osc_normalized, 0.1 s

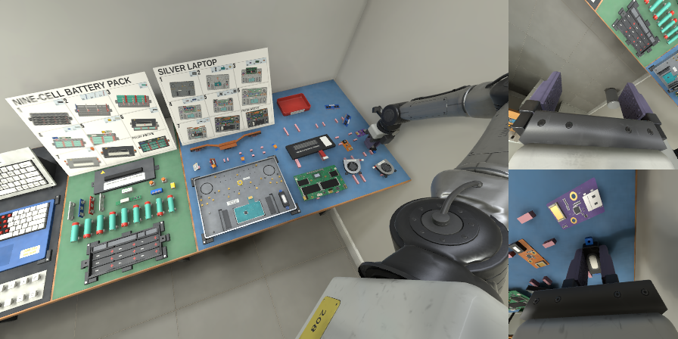R 159 -746 15, 0 1 -100, -59 -80 0, 21. L 511 403 417, 0 0 -100, 0 -100 0, 94. Base. Head -48 62. Camera 203 -48 694, 31 -35 -88, -74 -67 0

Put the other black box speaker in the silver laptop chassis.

[-0.002, -0.002, 0.036, 0.000, 0.000, 0.000, 0.66, 0.000, 0.000, 0.000, 0.000, 0.000, 0.000, -1.00, 0.000, 0.000, 0.000, 0.000, 0.000]
